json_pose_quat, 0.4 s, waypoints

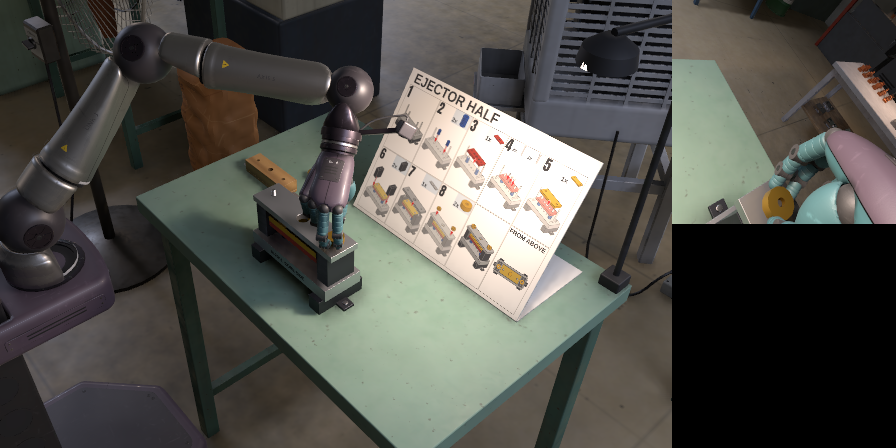R 423 -391 145, -2 -2 -100, -85 -52 3, 19, tips 11 29 123, 24 63 125, 5 63 125, -11 43 56, -22 42 51. Base. Camera -164 -1069 918, 50 58 -64, 76 -65 0
{"arm": {"position": [0.423, -0.391, 0.145], "rotation": [0.014, 0.873, -0.488, -0.006], "gripper": 0.019, "thumb": [0.011, 0.029, 0.123], "index": [0.024, 0.063, 0.125], "middle": [0.005, 0.063, 0.125], "ring": [-0.011, 0.043, 0.056], "little": [-0.022, 0.042, 0.051]}, "base": [0.000, 0.000, 0.000]}

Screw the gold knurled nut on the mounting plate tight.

{"arm": {"position": [0.423, -0.391, 0.146], "rotation": [0.009, 0.810, -0.587, -0.008], "gripper": 0.005, "thumb": [0.021, 0.057, 0.112], "index": [0.021, 0.047, 0.119], "middle": [0.005, 0.049, 0.119], "ring": [-0.010, 0.043, 0.056], "little": [-0.021, 0.041, 0.051]}}
